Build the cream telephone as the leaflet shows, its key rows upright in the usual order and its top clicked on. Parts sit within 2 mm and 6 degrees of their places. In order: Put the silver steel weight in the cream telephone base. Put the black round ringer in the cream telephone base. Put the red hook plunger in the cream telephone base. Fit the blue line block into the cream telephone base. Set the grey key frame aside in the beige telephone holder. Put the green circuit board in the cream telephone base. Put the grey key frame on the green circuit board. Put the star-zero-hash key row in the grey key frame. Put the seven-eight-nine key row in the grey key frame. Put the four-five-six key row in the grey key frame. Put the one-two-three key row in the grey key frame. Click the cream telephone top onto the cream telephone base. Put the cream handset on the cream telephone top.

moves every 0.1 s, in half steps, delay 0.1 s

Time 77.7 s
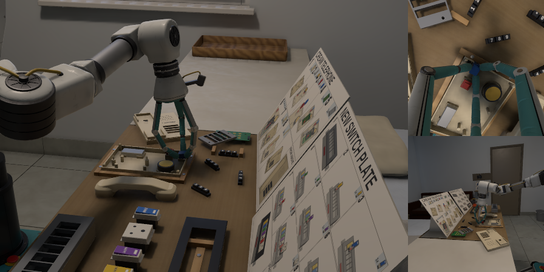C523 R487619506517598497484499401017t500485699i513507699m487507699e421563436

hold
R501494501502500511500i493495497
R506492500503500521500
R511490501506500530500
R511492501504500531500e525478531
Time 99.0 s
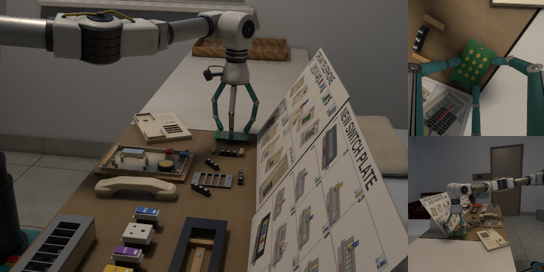C523 R522620546500600500516500599065t500462700i534520700m466520699e441547501

Rt500509498i489493498m510493498
Ri490493498
hold
hold
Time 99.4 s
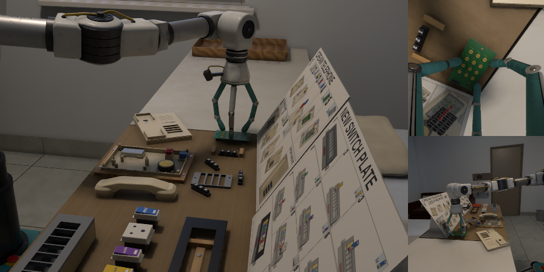C523 R522620546500600500516500599059t500462699i528520699m472520699e441547501

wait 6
R497488503e498488504
R496476501
R490462495
R479454486
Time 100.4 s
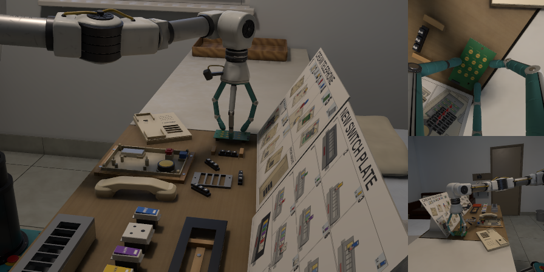C523 R521619546500600500516500599058t500461699i528520699m473520699e441546500

R458458471
R434466454
R407478433
R386488419e476520330
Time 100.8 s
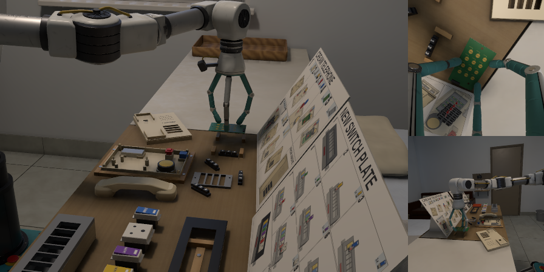C523 R516613543501600500516500599058t500461699i527520699m473520699e442545487

R371494409501500501500e463520328
R362496404e450518335
R358498400e438518343
R355500399
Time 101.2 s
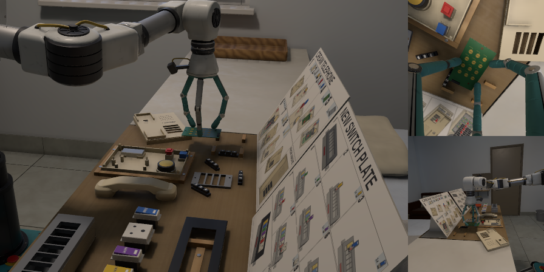C523 R497612528501600500516500599058t500461699i527520699m473520699e436548458

R358500400
R360500403
R375502413
R393508427
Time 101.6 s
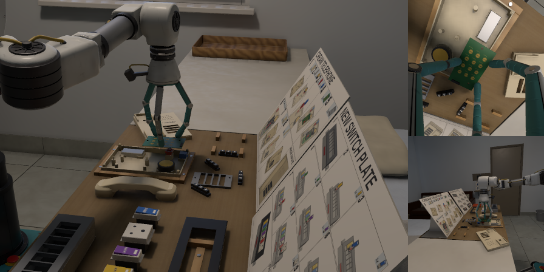C523 R473612511502600500516499599058t500461699i527520699m473520699e423550434

R420514448
R445520466
R470516482
hold
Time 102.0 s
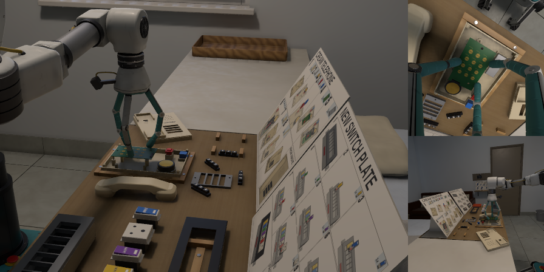C523 R458614501501600501516499599058t500461699i527520699m473520699e412552422

hold
hold
hold
hold
hold
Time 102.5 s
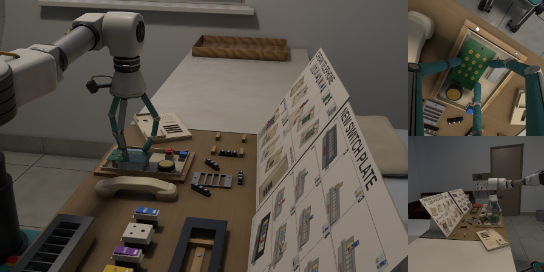C523 R456615499500600500516500599058t500461699i527520699m473520699e411553420

R501498504
hold
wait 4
R500498503497498500500
R498498504496498501500
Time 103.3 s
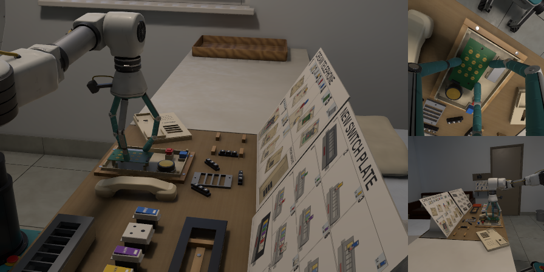C523 R457615500500600500516500599058t500461699i527520699m473520699e411553421

R498500504
R497502503
hold
R497504500
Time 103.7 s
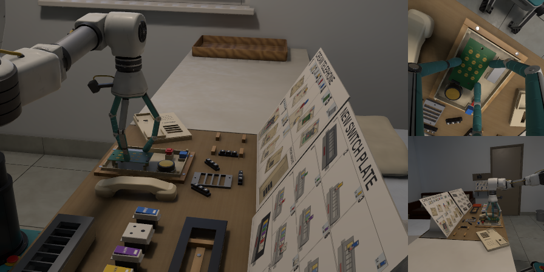C523 R457616500500600499515502599058t500461699i527520699m473520699e412553422

R499504501
R499506501
R500506503
R499508501
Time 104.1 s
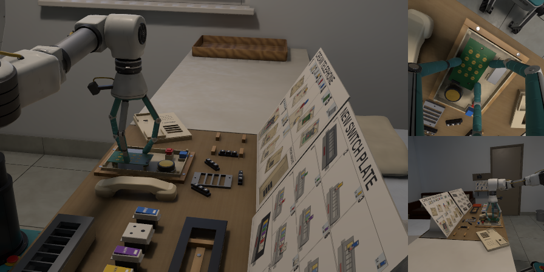C523 R457617500500600499515502599058t500461699i527520699m473520699e412553422

R500508503
R499506501
hold
hold
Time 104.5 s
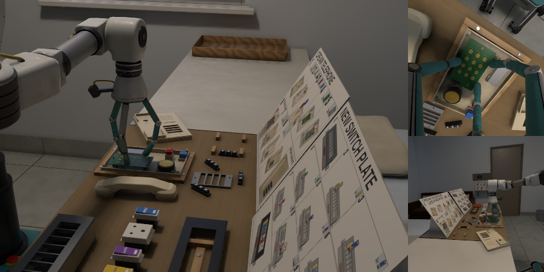C523 R457618500500600498515502599058t500461699i527520699m473520699e412554422

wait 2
Rt500508499i497494499m503494499
Rt500502500i503498500m497498500
Rt500494500i511502500m489502500
Rt500491501i514504501m486504501
Rt500490501i514505501m486505501
Rt500492500i506503500m494503500
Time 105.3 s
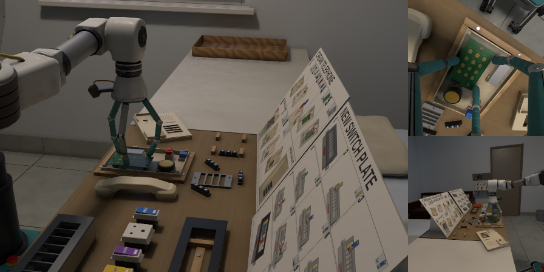C523 R457618500499600498515502599077t500454700i538522700m462522699e412554422

Rt500498500
Rt500501500
Rt500502500
hold
R500494503
R500486503
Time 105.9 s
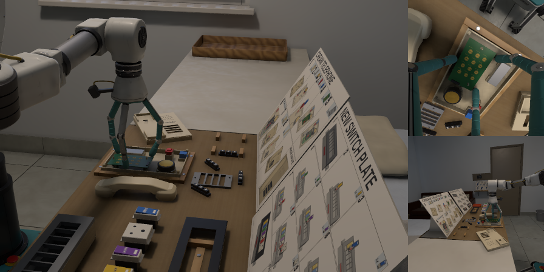C523 R457619500500600499515502599084t500452700i542524699m458524699e412554422

R500474503
R497464503
R497464503
R497474503
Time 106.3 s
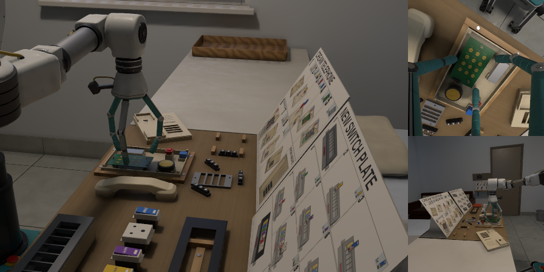C523 R457615500500600499515501599084t500452700i542524699m458524699e412553422

hold
hold
hold
R513496496e500492497
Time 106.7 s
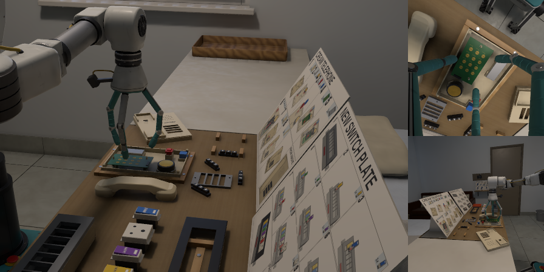C523 R457612500500600499515502599084t500452700i542524699m458524699e413551422

R533494492
R569494481
R599496472
R626496464501500499500
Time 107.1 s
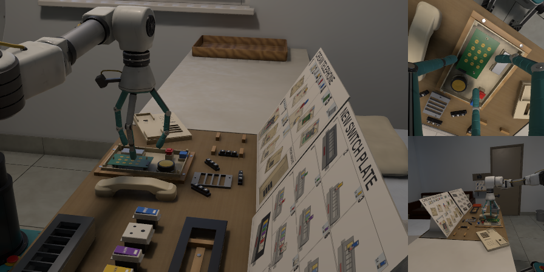C523 R464612498499600499515501599084t500452700i542524699m458524699e414550422

R639496460
R647496456e537490544
R645498458500498497500e544486555
R634504463500498497500
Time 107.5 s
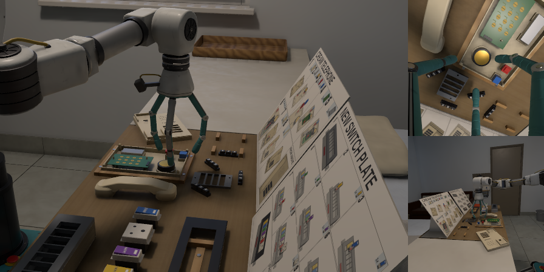C523 R487612491499600500515500599084t500452700i542524699m458524699e419549428

R610512470
R576524480500500497500
R543534488
R517536495
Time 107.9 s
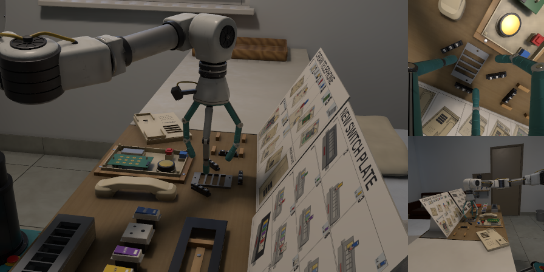C523 R505615485499600500514500599084t500452700i542524699m458524699e426548437

R504532499
R500520500
hold
hold
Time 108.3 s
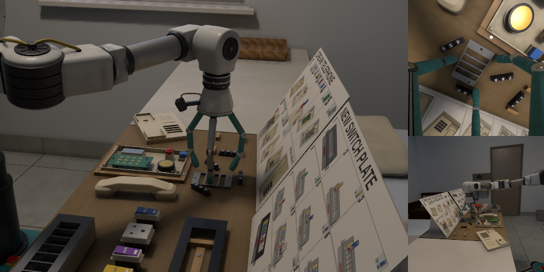C523 R506620485500600500514500599084t500452700i542524699m458524699e426551439

hold
R498504504
R498510504
R497514503
R499512501
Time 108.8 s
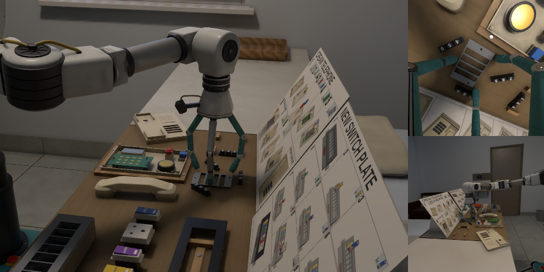C523 R506621485500600500514500599084t500452700i542524699m458524699e426551439

hold
R499502501
hold
hold
Rt500503500i497499500m503499500
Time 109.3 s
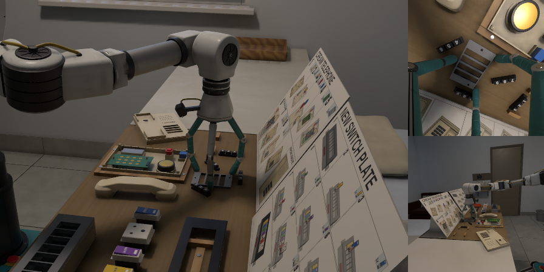C523 R506623485500600500514500599084t500452700i542524699m458524699e426552439

Rt500508500i493496500m507496500
Rt500512500i490494500m510494500
Rt500512500i490494500m510494500
Rt500502500i498499500m502499500
Rt500502499i495496499m504496499
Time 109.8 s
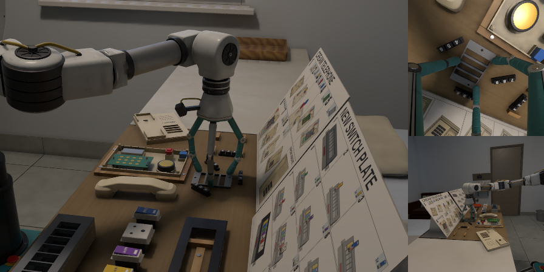C523 R506622485500600500514500599066t500461700i534521700m466521699e426552439

Rt500504498i493495498m506495498
hold
hold
hold
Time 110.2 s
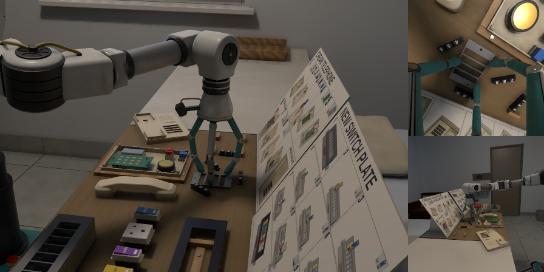C523 R506623485500600500514500599060t500461699i528520698m471519698e426552439

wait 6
R499488501
R494472503
R483446508
R463428512e491466476
R422434525
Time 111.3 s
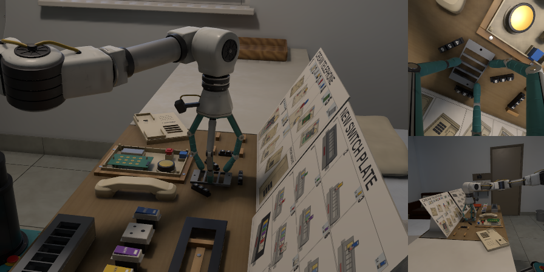C523 R506619485500600500514500599059t500460699i528519698m471519698e426551438

R382456537
R348478546
R332490550
R328498551
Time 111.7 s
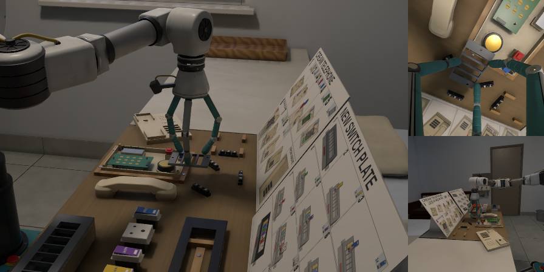C523 R490611490501600500514500599059t500461699i528519698m471519698e420548430

R335504550e458510457
R365512542500502503500
R402520532
R445518520
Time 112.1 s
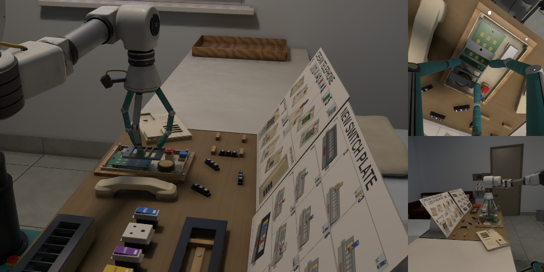C523 R463611498501600500514500599059t500461699i528519698m471519698e413550422

hold
hold
hold
R499498501
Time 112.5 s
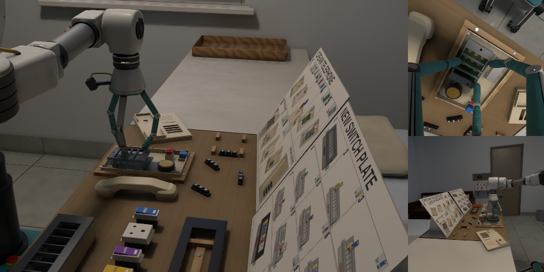C523 R456614500500600500515500599059t500461699i528519698m471519698e412551421

hold
R499500501
R499502501499498501500
R499504501
R499504501
R499504501499500499500
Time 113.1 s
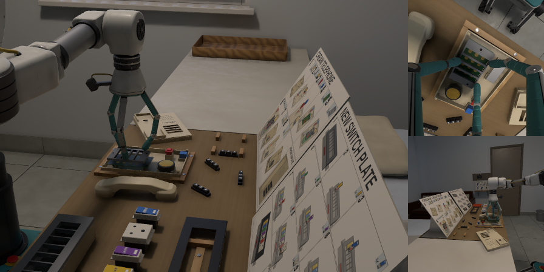C523 R456615500499600499515501599059t500461699i528519698m471519698e412552421

R499506501
R497506503
R500506503
R500504503
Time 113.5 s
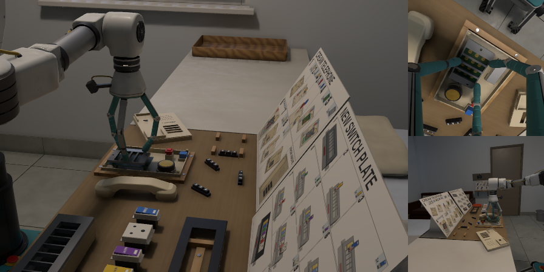C523 R456616500500600499514501599059t500461699i528520698m471519698e412552421

R500504503
R497504503
hold
hold
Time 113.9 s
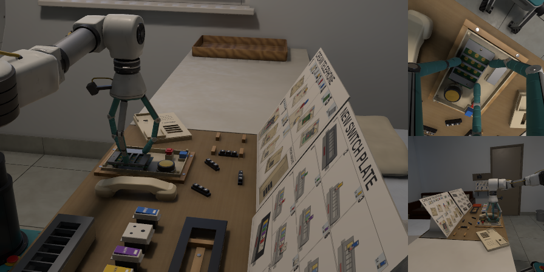C523 R456617500500600499515501599059t500460699i528519698m471519698e412553421

R499498501
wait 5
Ri499496500
Rt500500501i504499501m497499501
Rt500494501i511503501m490503501
Rt500492501i513505501m487505501
Rt500491501i511505501
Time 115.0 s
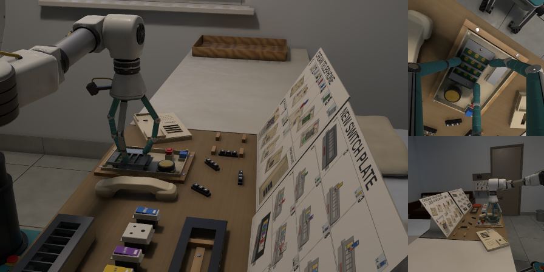C523 R456617500500600499515501599064t500460699i532519699m468519699e412553421

Rt500494500i505502500
Rt500498500
Rt500501500
hold
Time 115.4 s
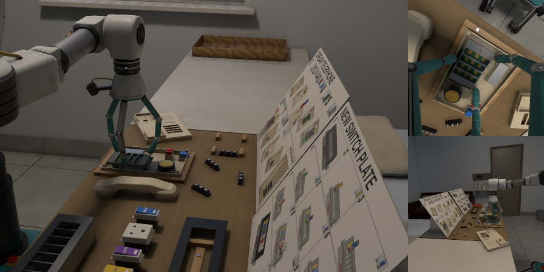C523 R456617500500600499515501599084t500451700i542524699m459524699e412553421

Rt500501500
R497494503
R497486503
R499476501
R500464503
R500464503
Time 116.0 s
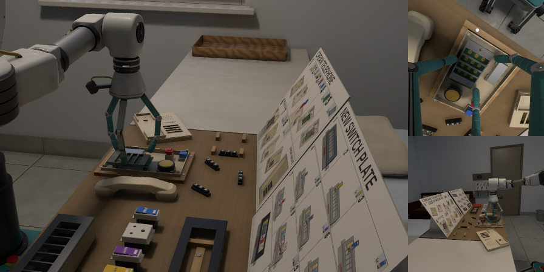C523 R456615500500600499514501599083t500452700i542524699m459524699e412552421

R500472503
hold
R499494501
hold
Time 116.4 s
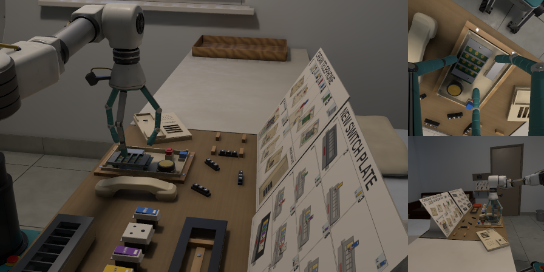C523 R456611500500600499514501599083t500452700i542524699m459524699e413550421

hold
R508498500500506500500t500505499i496498500m504498500
R521500497500516500500t500510499i491495500m509495500
R547502492500532500500t500512500i489494500m510494500
R571504487500546500500t500512500i490494500m510494500
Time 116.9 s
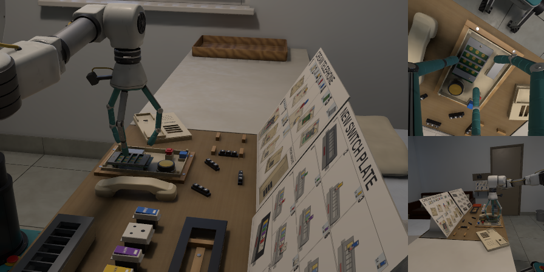C523 R457611500500600499518501598075t500457699i538522699m462522699e413550421

R600502479500566500500t500511500i490494500m510494500
R623502475499580499500t500512500i490494500m510494500
R636500471500590497500t500500501i499500500m501500500
R643498470500594497500t500505499i494497499m506497499e543494550
